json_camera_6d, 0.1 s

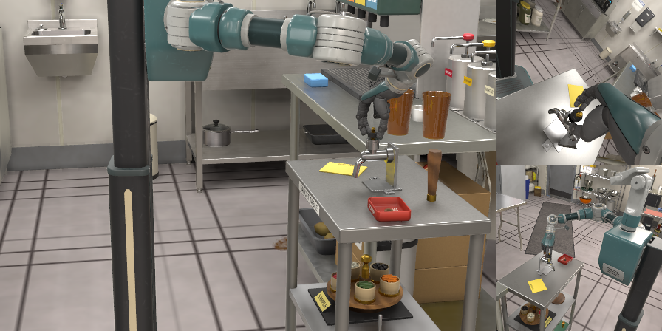R 309 -84 1986, -1 95 30, -55 -26 79, 33, tips 15 22 124, 24 70 125, 6 70 125, -10 42 58, -22 41 53. Base. Camera 652, 1 -96 -30
{"arm": {"position": [0.309, -0.084, 1.986], "rotation": [-0.835, 0.155, -0.528, -0.550, -0.257, 0.795], "gripper": 0.033, "thumb": [0.015, 0.022, 0.124], "index": [0.024, 0.070, 0.125], "middle": [0.006, 0.070, 0.125], "ring": [-0.010, 0.042, 0.058], "little": [-0.022, 0.041, 0.053]}, "base": [0.000, 0.000, 0.000]}

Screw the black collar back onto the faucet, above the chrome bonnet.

{"arm": {"position": [0.311, -0.084, 1.987], "rotation": [-0.468, 0.255, -0.846, -0.883, -0.152, 0.443], "gripper": 0.035, "thumb": [0.015, 0.021, 0.124], "index": [0.024, 0.071, 0.125], "middle": [0.006, 0.071, 0.125], "ring": [-0.010, 0.041, 0.063], "little": [-0.021, 0.040, 0.058]}, "base": [0.000, 0.000, 0.000]}
